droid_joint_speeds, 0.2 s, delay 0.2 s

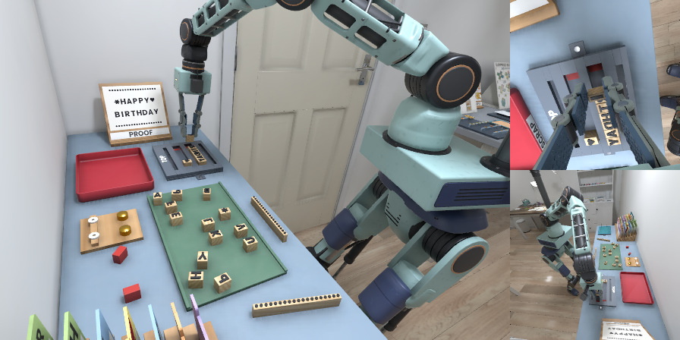R joints 10 61 -45 73 49 63 11, 556 -334 74, 8 4 -100, -95 -30 -9, 23. Torso joints 358. Base. Camera 546 547 427, -21 -85 -48, -98 19 9

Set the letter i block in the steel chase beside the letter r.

[0.00, 0.00, 0.00, 0.00, 0.00, 0.00, 0.00, 0.91, 0.000, 0.000, 0.000, 0.00]
